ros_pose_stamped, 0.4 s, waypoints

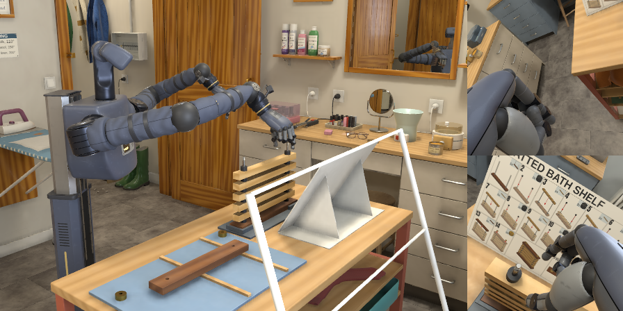R 690 40 254, 10 22 -97, 90 -43 0, 33, tips 15 14 126, 16 81 128, 6 44 89, -10 40 66, -21 39 59. L 422 430 274, 3 0 -100, -100 3 -3, 0, tips 21 -44 80, 17 -47 124, 6 -44 74, -10 -40 66, -22 -39 60. Base. Camera 760 -1720 687, -14 96 -26, 99 14 0
right_pose: {position: {x: 0.6897, y: 0.0401, z: 0.2541}, orientation: {x: -0.840, y: -0.529, z: -0.103, w: 0.067}}
right_gripper: {position: 0.0331}
right_thumb: {thumb_x: 0.0146, thumb_y: 0.0145, thumb_z: 0.1261}
right_index: {index_x: 0.0162, index_y: 0.0808, index_z: 0.1276}
right_middle: {middle_x: 0.0060, middle_y: 0.0443, middle_z: 0.0887}
right_ring: {ring_x: -0.0099, ring_y: 0.0402, ring_z: 0.0659}
right_little: {little_x: -0.0212, little_y: 0.0392, little_z: 0.0592}
left_pose: {position: {x: 0.4224, y: 0.4302, z: 0.2738}, orientation: {x: -0.698, y: 0.716, z: -0.012, w: 0.010}}
left_gripper: {position: 0.0000}
left_thumb: {thumb_x: 0.0209, thumb_y: -0.0443, thumb_z: 0.0804}
left_index: {index_x: 0.0173, index_y: -0.0473, index_z: 0.1244}
left_middle: {middle_x: 0.0061, middle_y: -0.0438, middle_z: 0.0743}
left_ring: {ring_x: -0.0103, ring_y: -0.0403, ring_z: 0.0663}
left_little: {little_x: -0.0222, little_y: -0.0391, little_z: 0.0596}
base: {forward: 0.0000, left: 0.0000, turn_left: 0.000}

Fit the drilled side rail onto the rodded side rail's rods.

right_pose: {position: {x: 0.6896, y: 0.0411, z: 0.2539}, orientation: {x: -0.841, y: -0.527, z: -0.103, w: 0.066}}
right_gripper: {position: 0.0960}
right_thumb: {thumb_x: 0.0152, thumb_y: -0.0117, thumb_z: 0.1231}
right_index: {index_x: 0.0232, index_y: 0.1052, index_z: 0.1243}
right_middle: {middle_x: 0.0059, middle_y: 0.1055, middle_z: 0.1252}
right_ring: {ring_x: -0.0099, ring_y: 0.0402, ring_z: 0.0657}
right_little: {little_x: -0.0216, little_y: 0.0402, little_z: 0.0578}
left_pose: {position: {x: 0.4217, y: 0.4310, z: 0.2739}, orientation: {x: -0.698, y: 0.716, z: -0.011, w: 0.012}}
left_thumb: {thumb_x: 0.0209, thumb_y: -0.0438, thumb_z: 0.0803}
left_index: {index_x: 0.0169, index_y: -0.0479, index_z: 0.1244}
left_middle: {middle_x: 0.0063, middle_y: -0.0431, middle_z: 0.0749}
left_ring: {ring_x: -0.0101, ring_y: -0.0400, ring_z: 0.0671}
base: {forward: 0.0001, left: 0.0000, turn_left: -0.001}
